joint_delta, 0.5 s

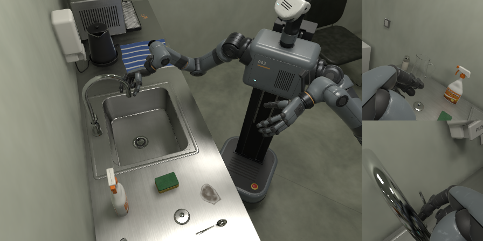R joints -8 36 52 119 -148 80 -95, 473 -568 1144, 82 12 -56, 2 -98 -17, 31, tips 17 14 123, 26 79 125, 6 44 75, -13 40 66. L joints 40 57 -3 131 -109 75 -93, 453 38 1287, 12 -80 -59, -99 -13 -2, 96, tips 17 13 122, 29 -106 124, 6 -107 125, -18 -107 121. Torso joints 714. Camera 1204 79 2092, -56 -29 -77, -46 89 1

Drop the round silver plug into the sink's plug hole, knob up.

R461518603555600575455501t500500500i500500500m500500500r500500500 L500500500498500499498500
